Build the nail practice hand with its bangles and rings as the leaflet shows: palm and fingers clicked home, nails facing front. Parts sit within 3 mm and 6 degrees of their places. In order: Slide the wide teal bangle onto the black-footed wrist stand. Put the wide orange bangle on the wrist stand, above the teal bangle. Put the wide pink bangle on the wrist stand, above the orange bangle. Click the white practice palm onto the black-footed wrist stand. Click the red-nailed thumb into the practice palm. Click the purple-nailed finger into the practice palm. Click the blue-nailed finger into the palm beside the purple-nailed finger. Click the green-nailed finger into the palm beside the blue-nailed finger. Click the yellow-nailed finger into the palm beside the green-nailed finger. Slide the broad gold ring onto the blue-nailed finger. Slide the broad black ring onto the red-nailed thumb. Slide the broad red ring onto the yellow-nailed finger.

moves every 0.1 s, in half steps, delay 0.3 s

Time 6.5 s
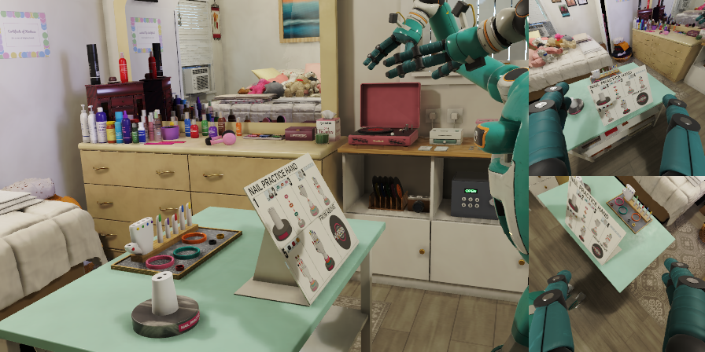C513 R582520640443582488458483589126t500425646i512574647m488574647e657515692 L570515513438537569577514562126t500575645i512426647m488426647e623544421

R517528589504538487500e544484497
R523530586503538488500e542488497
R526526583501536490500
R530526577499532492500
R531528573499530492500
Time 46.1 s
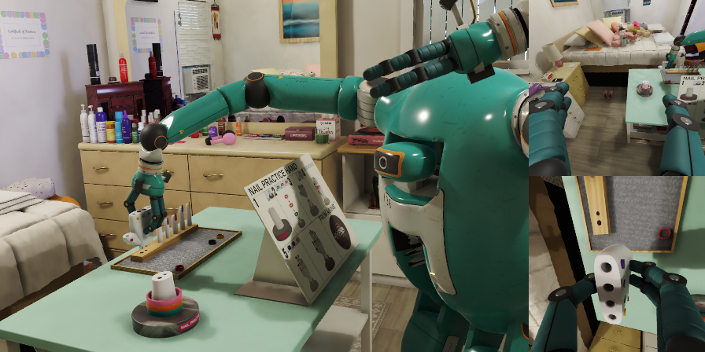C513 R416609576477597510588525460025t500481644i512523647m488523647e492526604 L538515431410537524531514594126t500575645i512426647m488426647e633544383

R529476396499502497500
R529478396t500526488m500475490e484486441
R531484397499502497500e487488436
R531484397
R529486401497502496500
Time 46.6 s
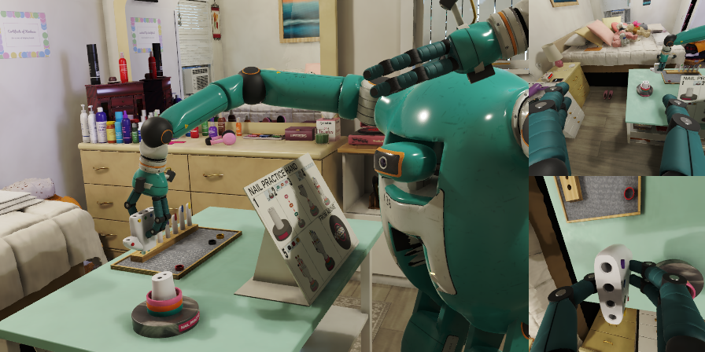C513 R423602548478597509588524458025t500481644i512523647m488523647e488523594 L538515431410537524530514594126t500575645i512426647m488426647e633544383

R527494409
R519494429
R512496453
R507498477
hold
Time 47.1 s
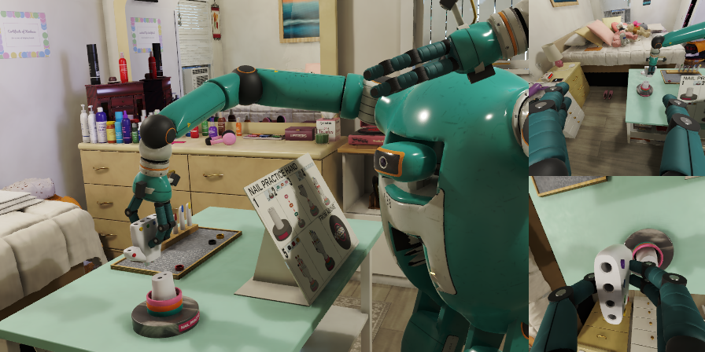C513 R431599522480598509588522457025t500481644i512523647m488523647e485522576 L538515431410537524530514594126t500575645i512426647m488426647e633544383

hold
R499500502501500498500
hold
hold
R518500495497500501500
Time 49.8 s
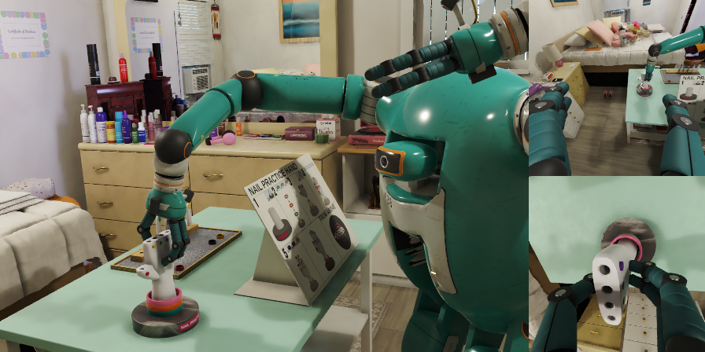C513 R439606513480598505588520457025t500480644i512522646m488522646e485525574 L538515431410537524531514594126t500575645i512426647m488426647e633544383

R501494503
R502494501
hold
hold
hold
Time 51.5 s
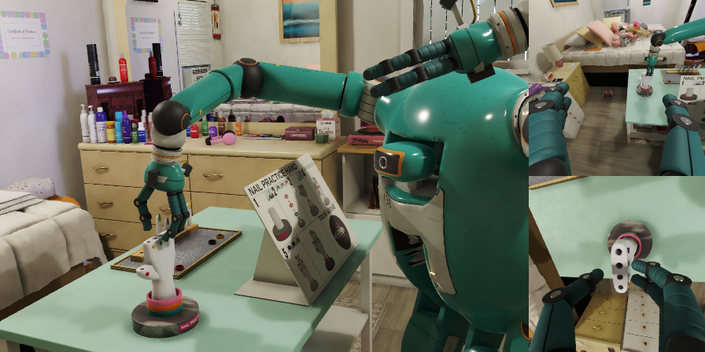C513 R439589515480598505588520457040t500472645i512528647m488528647e486517576 L538515431410537524531514594126t500575645i512426647m488426647e633544383

R486520605501510507500
R486520607501510507500
R486522607502510505500
R486522607500510504500
R486522607500510504500e531500560
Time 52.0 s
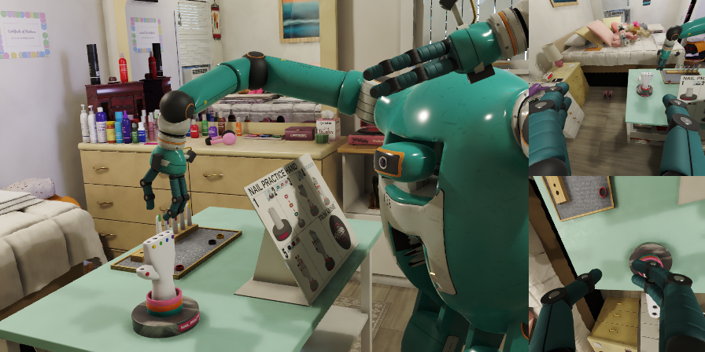C513 R436588541475597507583525450042t500470645i512529647m488529647e491514596 L538515431410537524531514594126t500575645i512426647m488426647e633544383

R486522605501510503500
R486524605502510501500
R484524606500510500500
R485524604500510500500
R485526604501510498500
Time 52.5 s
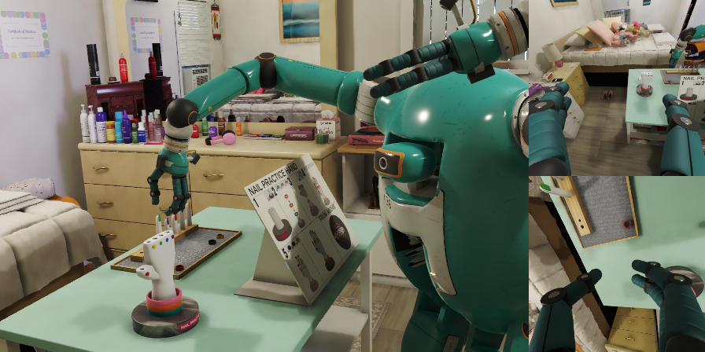C513 R432594570473596510577528442042t500470645i512529647m488529647e499515613 L538515431410537524531514594126t500575645i512426647m488426647e632545383

R485526604500510496500
R485526604500510496500
R485528604500510496500
R485528604500510496500e500512504
R485528602501510494500
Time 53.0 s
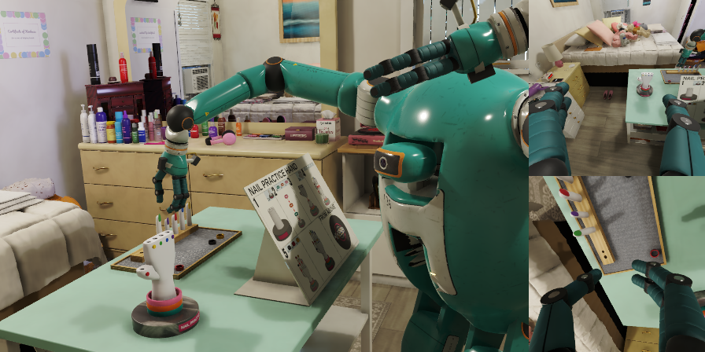C513 R428601598476596513572526435042t500470645i512529647m488529647e505518623 L538515431410537524531514594126t500575645i512426647m488426647e632544383

R483526599501510494500
R484528597499510493500
R485524589500510496500
R491518569502506496500
R493512546501504498500
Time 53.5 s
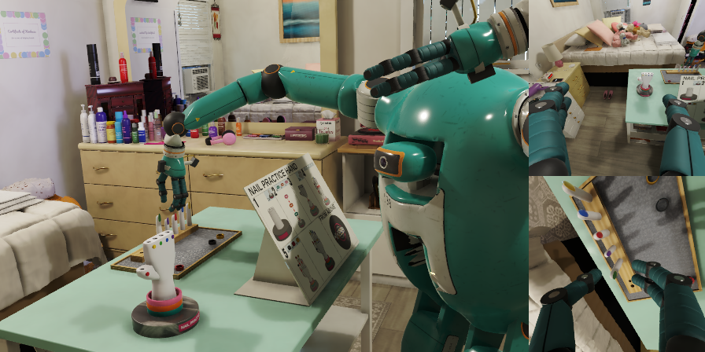C513 R424608626483597515567522429042t500470645i512529647m488529647e505523624 L538515431410537524531514594126t500575645i512426647m488426647e633544383

R496506522
hold
hold
hold
R502518501t500505500i500494500m500494500
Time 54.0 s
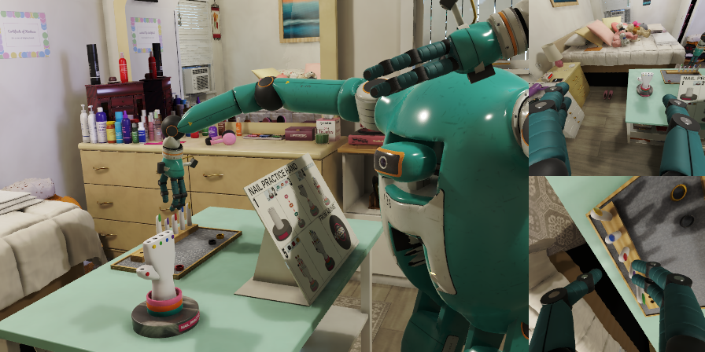C513 R422612639486598515564521426042t500470645i512529647m488529647e501531620 L538515431410537524531514594126t500575645i512426647m488426647e633544383

R504540502
R502564501t500505500m500494500
R500576500t500505500i500494500m500494500
R498568499t500505500
R498548499t500503499i500497499m500497499
R500524500t500512496i500490497m500490497
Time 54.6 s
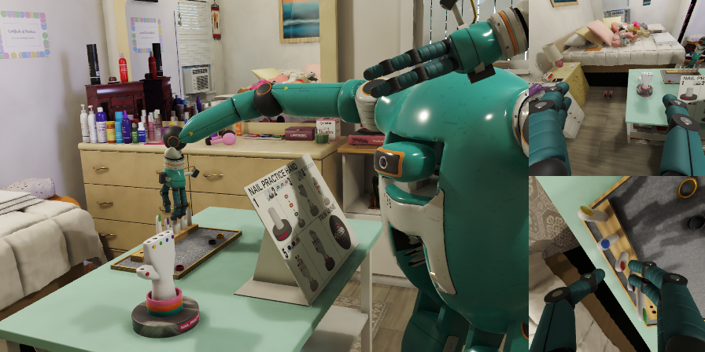C513 R423622640486598515564521426031t500475645i512523647m488523647e500535619 L538515431410537524531514594126t500575645i512426647m488426647e633544383

R500508500t500501500i500499500m500499500
hold
hold
hold
Rt500504500i500495500m500495500
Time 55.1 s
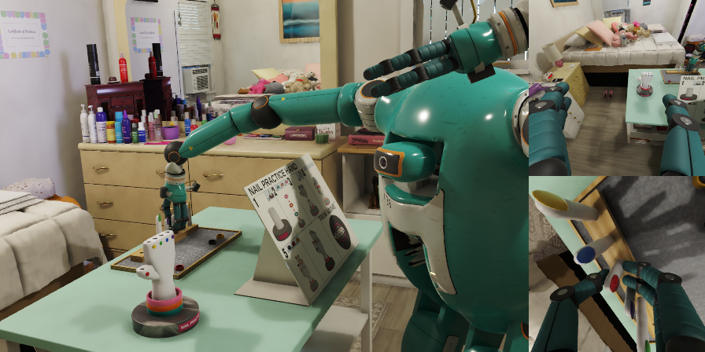C513 R423631640486598515564521426016t500483644i512516646m488516646e498543616 L538515431410537524530514594126t500575645i512426647m488426647e633544383

hold
Rt500504500i500495500m500495500
Rt500504500i500498500m500495500
Rt500499500i500500499m500495500
Rm500495500
Rm500494500
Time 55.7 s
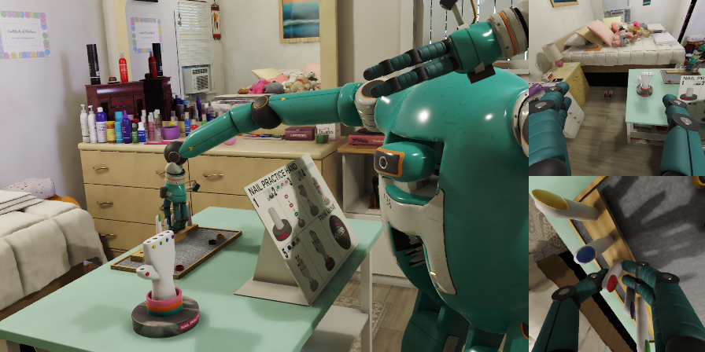C513 R423631640486598515564521426014t500484645i512515647m488514647e498543616 L538515431410537524531514594126t500575645i512426647m488426647e633544383

Rm500494500
Rt500507498i500496499m500496498
Rt500515495i500489497m500491495
Rt500521490i500484494m500487492
Rt500517492i500482493
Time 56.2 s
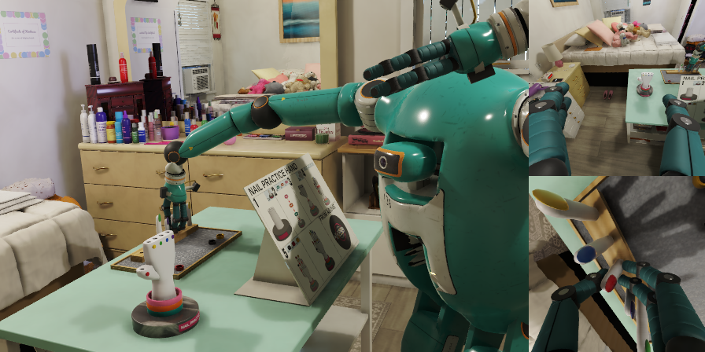C513 R423631640486598515564521426012t500482645i512515646m488507647e498543616 L538515431410537524531514594126t500575645i512426647m488426647e633544383

R500494500i500479491m500492496
R499482502
R499462502t500514494
R502442501
R503430499
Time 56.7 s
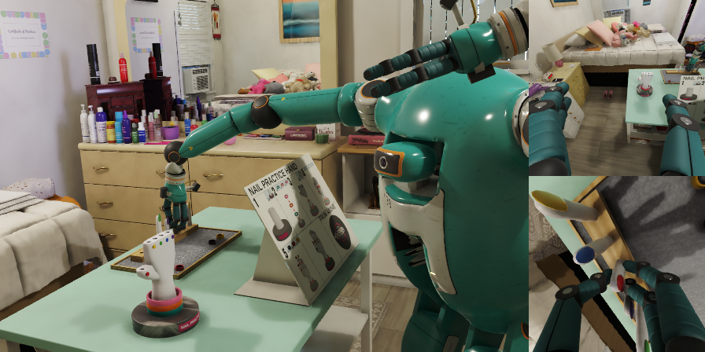C513 R423631640486598515564521426000t500490643i512516647m488497642e498542617 L538515431410537524531514594126t500575645i512426647m488426647e633544383

R502428501
R502436501
R500454500
R501474498
R500490500
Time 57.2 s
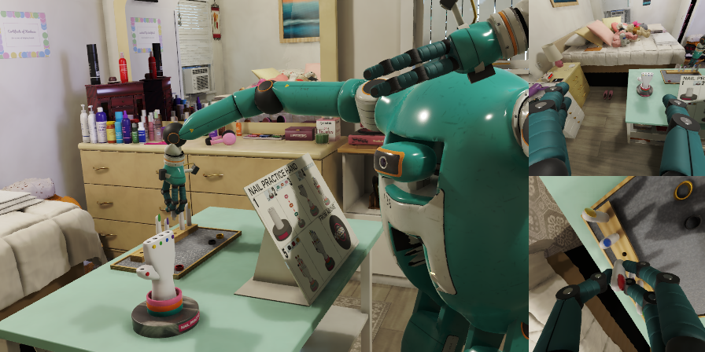C513 R423615640486598516564521426000t500490644i512516647m488497642e501532621 L538515431410537524531514594126t500575645i512426647m488426647e633544383

Ri500478490
hold
hold
R501500503
R505500507500502500500 B500500503
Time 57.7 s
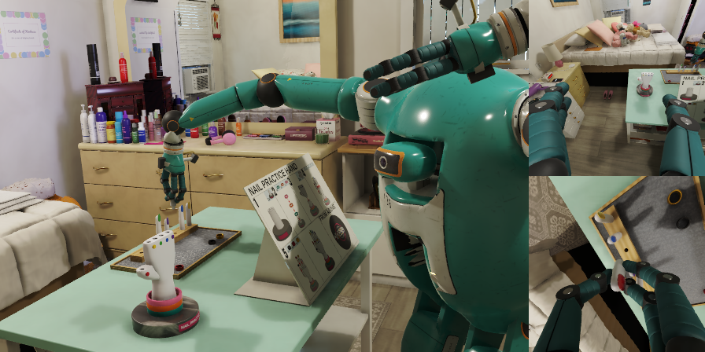C513 R423609640486598516564521426000t500490644i512515647m488497642e502529622 L538515431410537524531514594126t500575645i512426647m488426647e633544383

R513500515 B500500506
R517500524501504498500 B500500509
R521500530500506500500 B500500512
R524500537500506500500 B500500515
R531500541500506500500 B500500517
R533500545500508500500 B500500519
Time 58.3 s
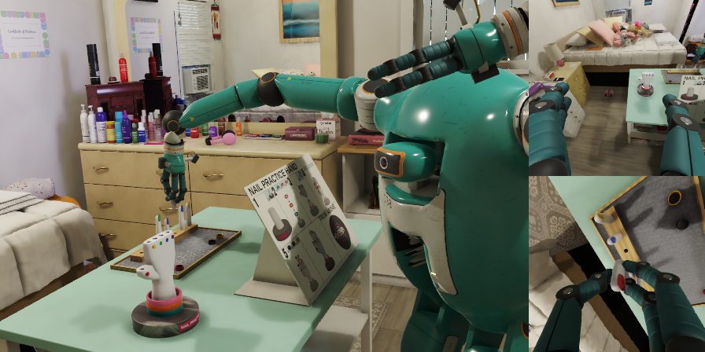C513 R423608640486598516564521426000t500490644i512515647m488497642e502528622 L539515430410537522529514595126t500575645i512426647m488426647e635544384

R536500550500508500500 B500500521
R537500551498508499500 B500500522
R538500553498510499500t500513494i500477489 B500500523
R537500554500510500500 B500500523
R537500553500508500500 B500500522
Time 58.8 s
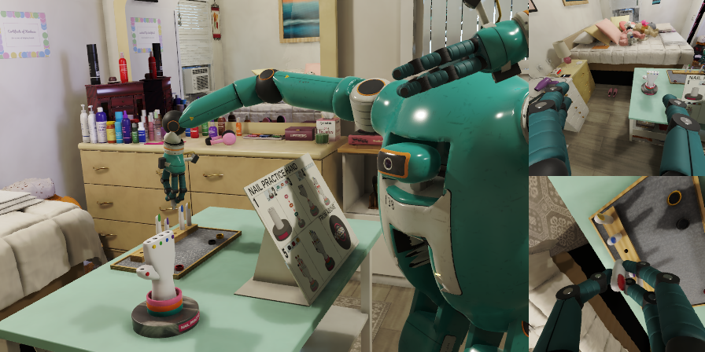C513 R423608640486598516564521426000t500490644i512515647m488497642e502526623 L545515427409537516523514596126t500575645i512426647m488426647e644544387

R536500551500508500500 B500500521
R533502547500508500500 B500500520
R530500541500508500500 B500500518
R525500536500506500500 B500500516
R521500531500504500500 B500500513
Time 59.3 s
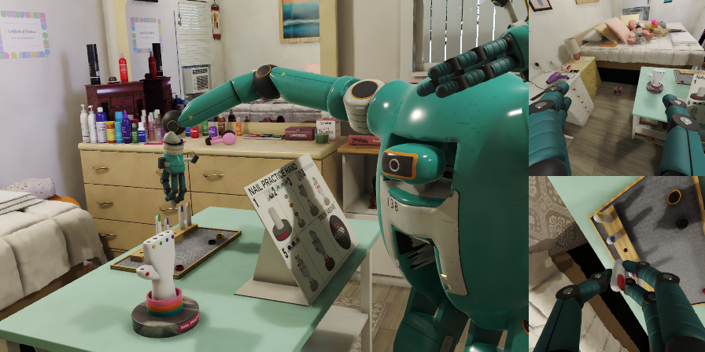C513 R423608640486598515564521426000t500490644i512515647m488497642e500522621 L553515423407537509515514598126t500575645i512426647m488426647e655544391

R517500524501504498500 B500500510
R510500516 B500500507
R507500508500502500500
R502500504t500512495
hold
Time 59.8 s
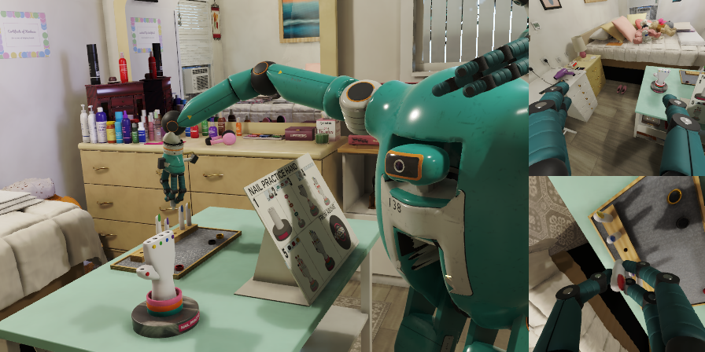C513 R423608640486598516564521426000t500490644i512515647m488497642e499520619 L559515421407537503509514599126t500575645i512426647m488426647e662544395

hold
hold
R498494483
R498488465500502500500
R495480439
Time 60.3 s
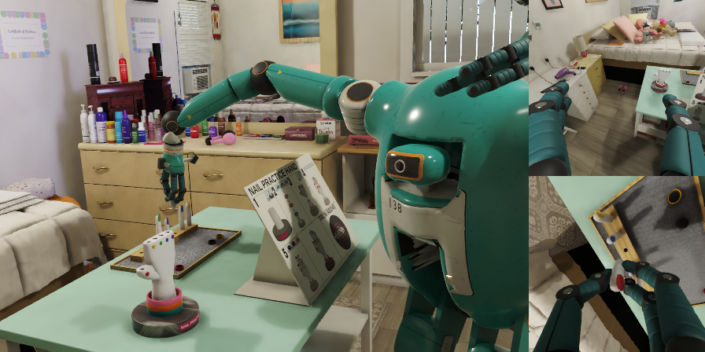C513 R423609640486598516564521426000t500489644i512515647m488497642e498520619 L559515420407537503509514599126t500575645i512426647m488426647e662544395

R494474418497504500500
R493470407497504500500
R494468402497504500500i500476488
R493466401498504499500
R492466398498506499500
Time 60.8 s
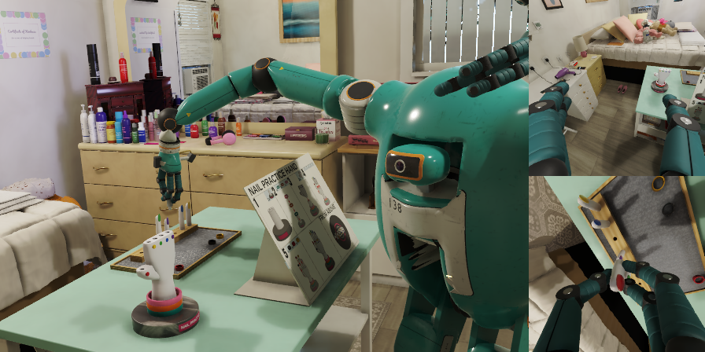C513 R422604625486598515562520424000t500489644i512515647m488497642e499517619 L559515420407537503509514599126t500575645i512426647m488426647e662544395

R492468398497504500500
R493468401497504500500
R493468401497504500500
R493468401497504500500
R494468400497504500500
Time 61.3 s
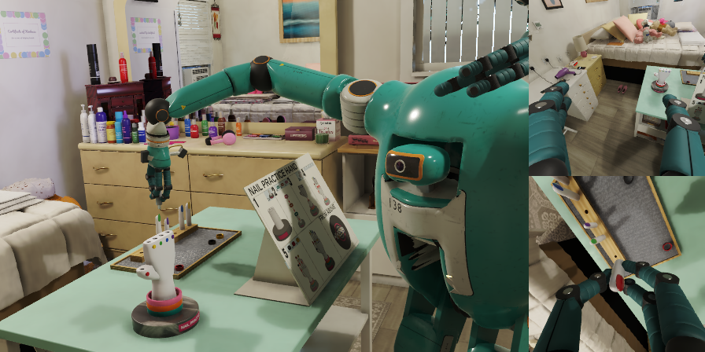C513 R420596601486598514559519422000t500489644i512515647m488497642e496517616 L559515420407537503509514599126t500575645i512426647m488426647e662544395

R495470398498504499500e467498452
R495472398498504499500
R497472397498504499500
R499478396498506499500
R502482396498506499500
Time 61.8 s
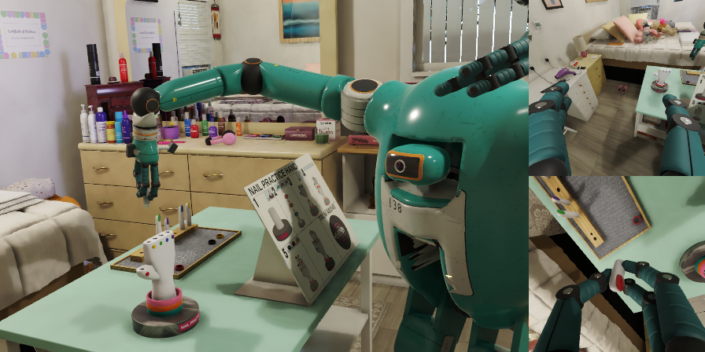C513 R418586571487598513556518419000t500489644i512515647m488497642e487517603 L559515420407537503509514599126t500575645i512426647m488426647e662544395

R505486396498504499500
R508488395498504496500
R513496395499504494500
R518504396499504494500
R522512400499504494500
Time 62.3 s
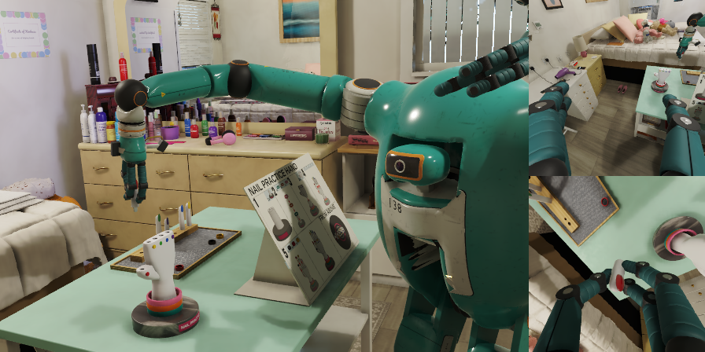C513 R418582546488599512552516416000t500489644i512515647m488497642e480518590 L559515420407537503509514599126t500575645i512426647m488426647e662544395

R526516402499504492500
R528522402499504492500e493510417
R530526403499504492500
R527534413498504493500
R522544432498502493500
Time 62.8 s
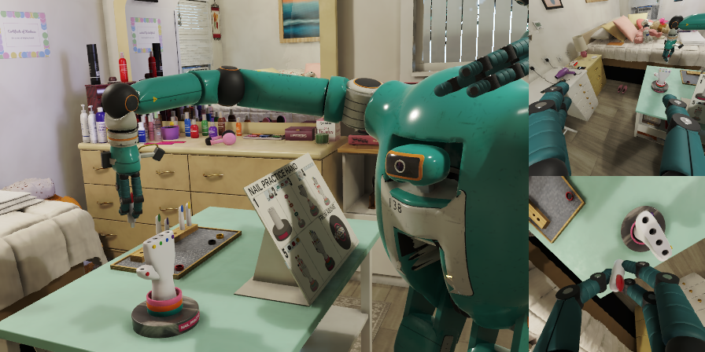C513 R424584516496599512549512414000t500489644i512515646m488497642e474522564 L559515420407537503509514599126t500575645i512426647m488426647e662544395

R510544462
R503536487
R498522499500502500500
R500508500
Rt500512495i500475487
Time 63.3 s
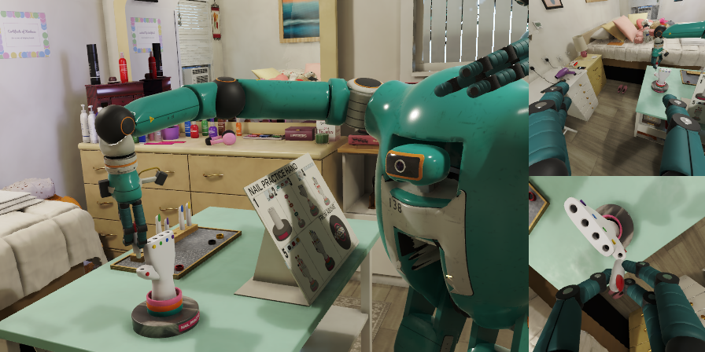C513 R429593498502599511548509413000t500489644i512515646m488497642e474527551 L559515420407537503509514599126t500575645i512426647m488426647e662544395

hold
hold
R502500504499502504500
R506502508498506509500
R507508511498506509500
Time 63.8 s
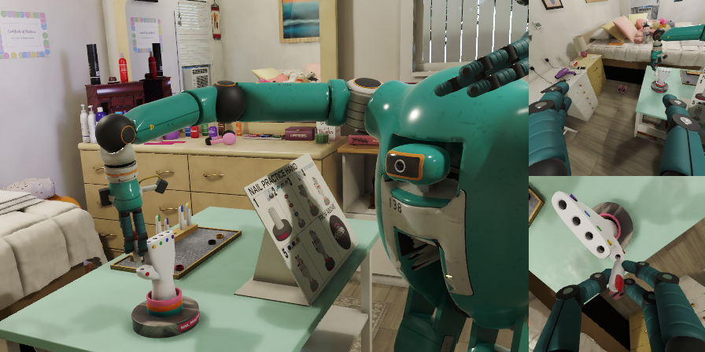C513 R429596498502599511547509412000t500489644i512514646m488496642e474529551 L559515420407537503509514599126t500575645i512426647m488426647e662544395

R505514509496504507500
R502514504
R500510500
R501508498
R500510500
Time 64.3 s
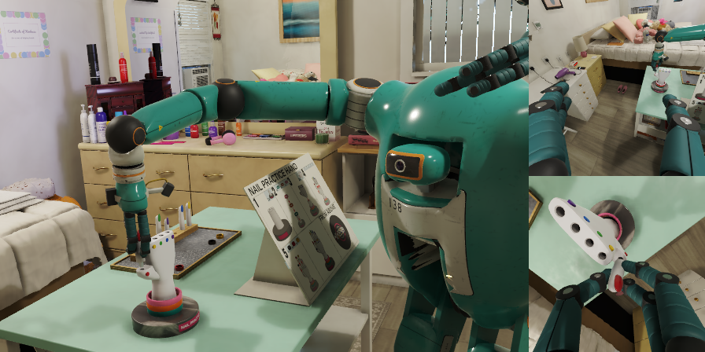C513 R431597500496599510544510411000t500489644i512514646m488496642e474528557 L559515420407537503509514599126t500575645i512426647m488426647e662544395

R500508500
hold
hold
R500506500
R500514500
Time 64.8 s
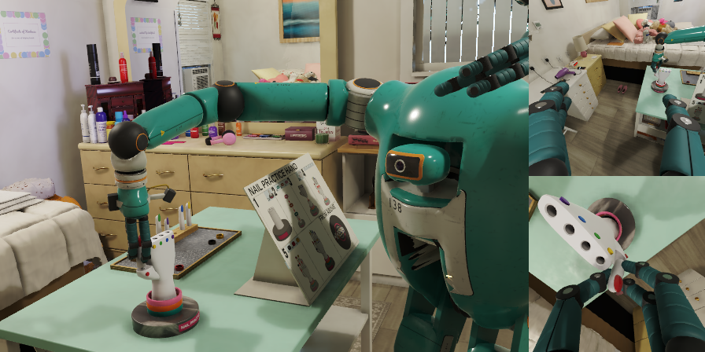C513 R431600500496599509544510411000t500488644i512514646m488496642e474529557 L559515420407537503509514599126t500575645i512426647m488426647e662544395

R500518500
R499518502500502500500
R499522502
R499522502
R497520503
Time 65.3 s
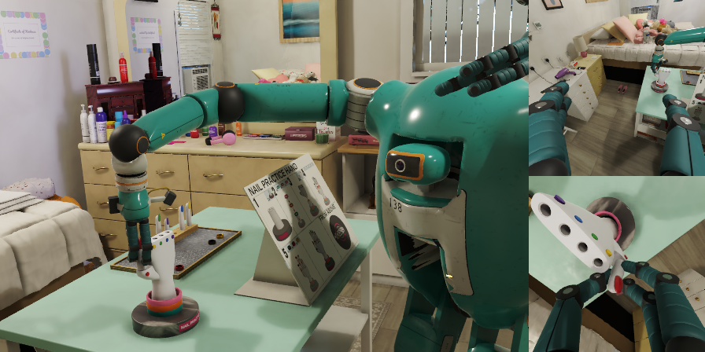C513 R431601500496600509543510410000t500488644i512514646m488496642e474530557 L559515420407537503509514599126t500575645i512426647m488426647e662544395

hold
R497512503
R497504503t500519490i500484495
R496500505
R497496503
hold
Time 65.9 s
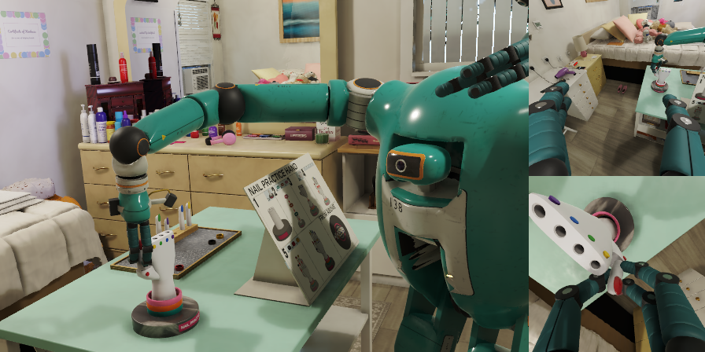C513 R431602500496600509543510410000t500487645i512513645m488495641e474530556 L559516420407537503509514599126t500575645i512426647m488426647e662544395

Rt500517492i500481493
R497498500
hold
Rt500513494i500485494m500497498
R497500500t500504498i500495498m500499499
Rt500499500i500501500m500501500
Rt500498500i500502500m500502500
R497496500t500497500i500503500m500503500
R498482499t500496500i500503500m500504500
R500464500t500495500i500505500m500516503
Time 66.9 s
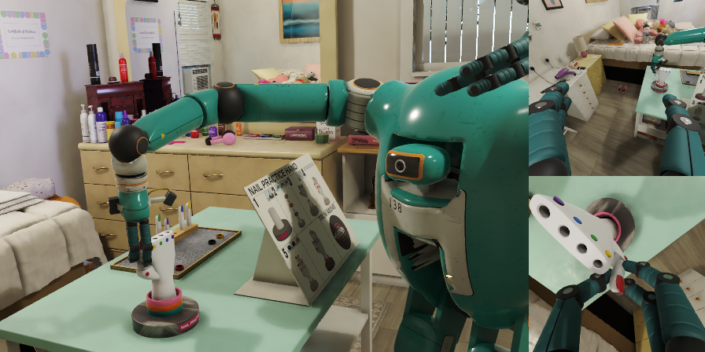C513 R431602500496600509543510410002t500488645i512516647m488497642e474530557 L559515420407537503509514599126t500575645i512426647m488426647e662544395

R503438503t500495500m500517504
R501418508t500497501i500501500m500516504
R498416532500498503500t500498501i500498500
R497430557502496504500i500497500m500505502
R494460583504496508500m500503501
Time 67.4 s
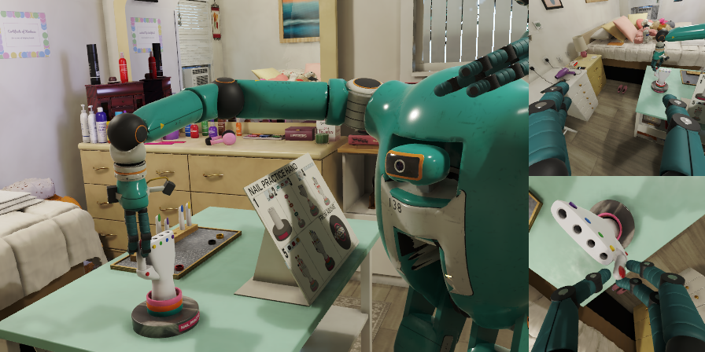C513 R431594500496600509543510410016t500482645i512521647m488509644e474526558 L559515420407537503509514599126t500575645i512426647m488426647e662544395

R492492599502494510500
R491510606502494510500
R491514606502494510500
R492516602502494510500
R491518603502496510500
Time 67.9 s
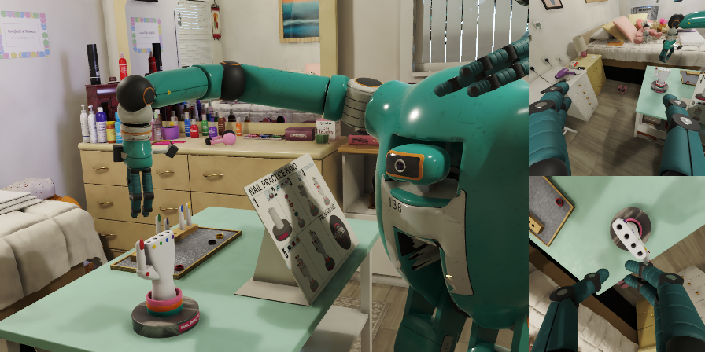C513 R429579517489599510545514412022t500480646i512519647m488518647e476518574 L559515420407537503509514599126t500575645i512426647m488426647e662544395

R491518603501496508500
R491520603502494507500
R491524603502494504500
R491526603503494503500
R489526602502494501500
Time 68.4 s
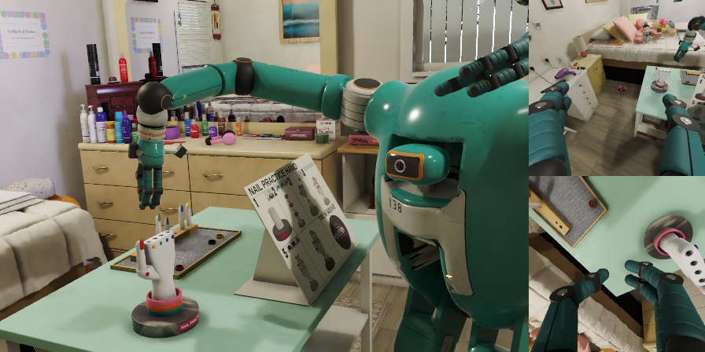C513 R427583545480597511548519414022t500480646i512519647m488519647e484517598 L559515420407537503509514599126t500575645i512426647m488426647e662544395

R489528602503494500500
R489528602501494498500
R490530598503494497500
R490532600503496497500
R490534600502496494500
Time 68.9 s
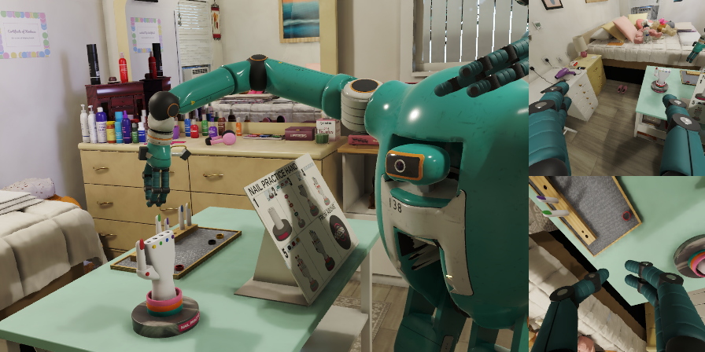C513 R424590573477597511553522418022t500480646i512519647m488519647e494516613 L559515420407537503509514599126t500575645i512426647m488426647e662544395

R489534599502494494500
R489536596502494494500
R489536596502494494500
R490536595502494491500
R490536592502494491500
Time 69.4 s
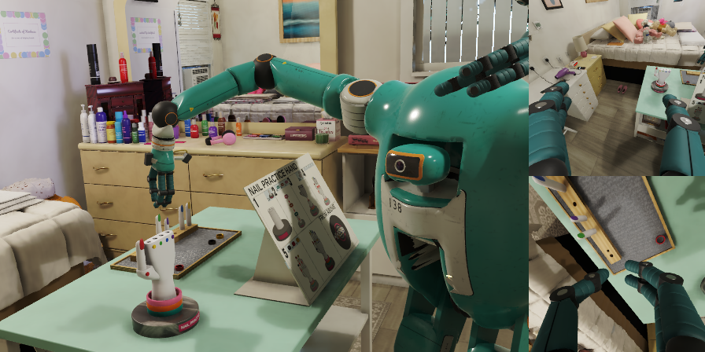C513 R421599600481597512558521421022t500480646i512519647m488519647e499516618 L559515420407537503509514599126t500575645i512426647m488426647e662544395

R490532585502494494500e480522486
R492524563503496497500
R493512541501498498500
R498506522
hold
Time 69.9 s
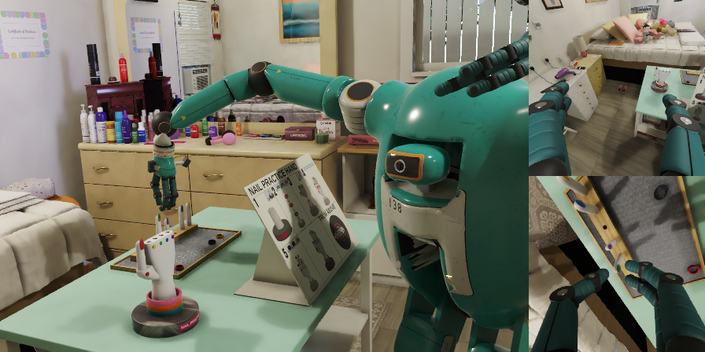C513 R419608625488598513563517424022t500480646i512519647m488519647e496521617 L559515420407537503509514599126t500575645i512426647m488426647e662544395

hold
hold
R499514502
R497528503
R497548503
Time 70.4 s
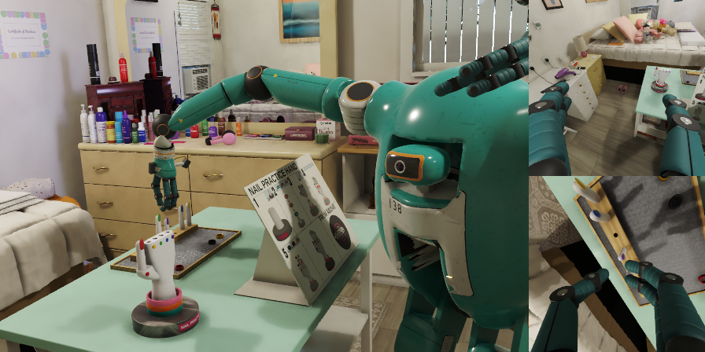C513 R418610631488598513564517425022t500480646i512519647m488519647e494523616 L559515420407537503509514599126t500575645i512426647m488426647e662544395

R499560502
R500566500
R498562499
R498550499
R498534499
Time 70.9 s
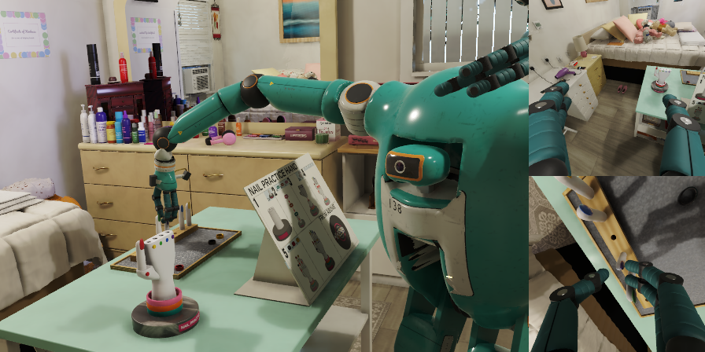C513 R418621631489599513564517425022t500480646i512519647m488519647e492528614 L559515420407537503509514599126t500575645i512426647m488426647e662544395

R500516500
hold
R500500500
hold
Rt500505500i500495500m500496500
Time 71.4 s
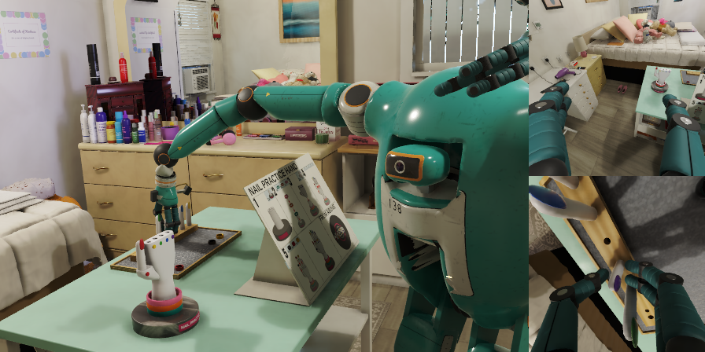C513 R418631631489599513564517425022t500480646i512519647m488519647e489535611 L559515420407537503509514599126t500575645i512426647m488426647e662544395

Rm500495500
Rt500505500i500495500m500495500
Rt500505500i500494500m500495500
Rt500505500i500494500m500495500
Rt500505500i500499500m500495500
Rt500500499m500495500
Rt500499499m500495500
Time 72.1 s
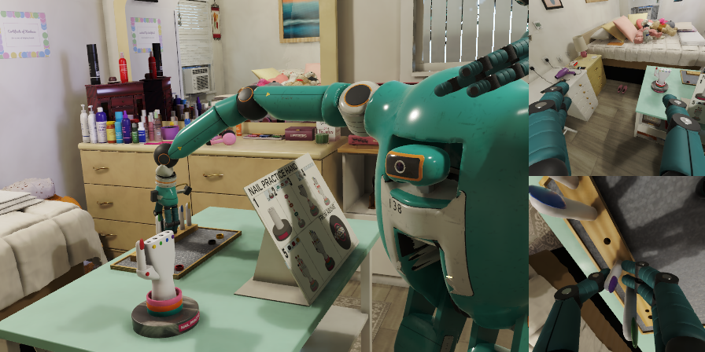C513 R418631631489599513564517425011t500486646i512514647m488514647e489535611 L559515420407537503509514599126t500575645i512426647m488426647e662544395

Rm500495500
Rt500510497i500492497m500495498
Rt500518493i500487495m500491495
Rt500514494m500494496
R500496500t500510496i500486495
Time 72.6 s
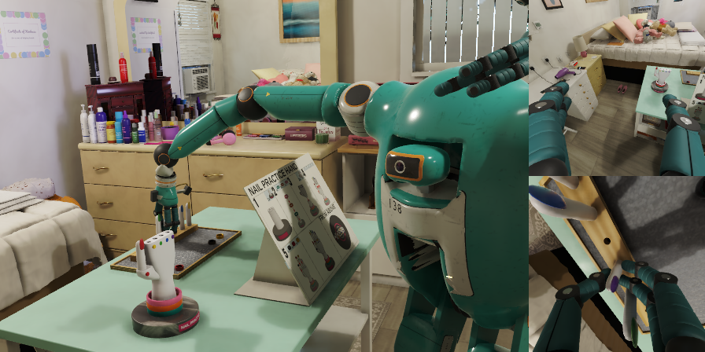C513 R418631631489599513564517425007t500486645i512514647m488507647e489535611 L559515420407537503509514599126t500575645i512426647m488426647e662544395

R500482500i500484494
R500462500
R504436495t500510496
R509416489t500510495i500483493m500497498
R515406479500502500500t500511495
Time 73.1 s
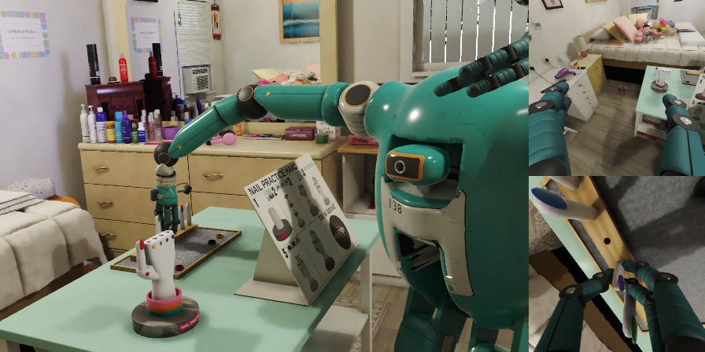C513 R418630631489599513564517425000t500492644i512515648m488501644e489534611 L559515420407537503509514599126t500575645i512426647m488426647e662544395

R518404468499504502500t500512495i500482493m500496498
R523406459499504502500t500513494i500481492m500495498
R525410453500504503500t500515493i500479491m500494497
R526410449500506503500t500516491i500477489m500492496
R527412447499506502500
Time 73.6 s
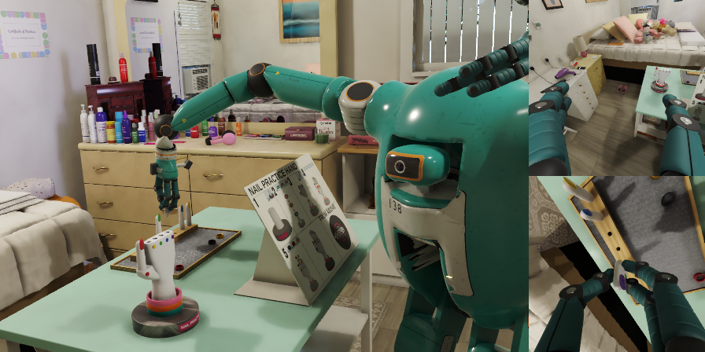C513 R420607626487598513563518424000t500492644i512515648m488501643e497520618 L559515420407537503509514599126t500575645i512426647m488426647e662544395

R527414445499506502500
R526418439499506502500i500476489
R526426431497506500500
R525436422498506499500
R522450412498506499500
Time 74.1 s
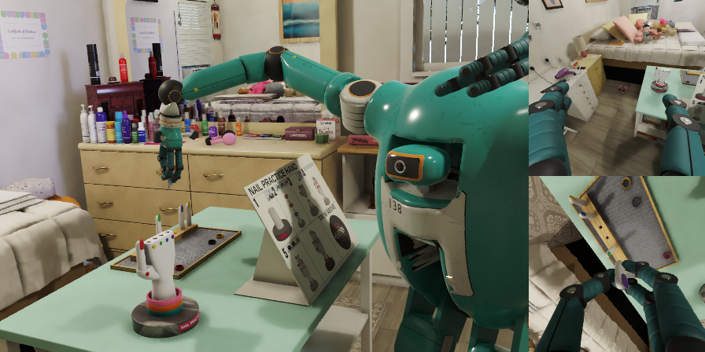C513 R427583613485598514558520421000t500493644i512515648m488500643e507511624 L559515420407537503509514599126t500575645i512426647m488426647e662544395

R520464403497506497500
R517480397497506495500
R513494395497506495500
R511510395497504495500e452510458
R508520395498504493500e450510451
